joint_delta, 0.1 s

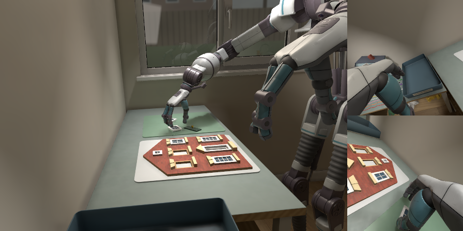R joints 41 63 -60 104 40 -44 39, 618 -335 64, 0 1 -100, 98 21 0, 65, tips 21 16 153, 30 101 155, 6 101 155. L joints 32 59 -14 103 52 -73 19, 674 483 298, 2 0 -100, -100 0 -2, 119, tips 21 13 152, 30 -130 154, 6 -130 154. Torso joints 570. Base. Camera 977 780 418, -28 -92 -26, -95 30 -5

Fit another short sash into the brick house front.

R484507516488474490546501t500500500i500500500m500499500 L501500500499500500500500 B500500500
